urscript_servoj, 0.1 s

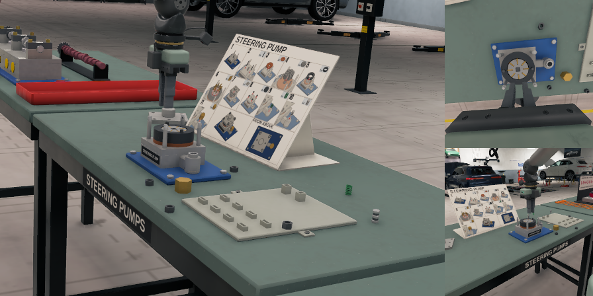R joints -1 22 3 102 -1 56 6, 537 35 142, 0 0 -100, -2 -100 0, 14. Torso joints 516. Base. Camera -196 -1389 460, 51 82 -25, 86 -51 7
servoj([-0.0251, 0.3893, 0.0557, 1.7771, -0.0261, 0.9761, 0.1104])
rq_move(222)
set_torso([0.516])
set_base([0.000, 0.000, 0.0000])

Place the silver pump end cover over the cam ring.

servoj([-0.0281, 0.3900, 0.0557, 1.7769, -0.0279, 0.9758, 0.1144])
set_base([0.000, 0.003, 0.0000])
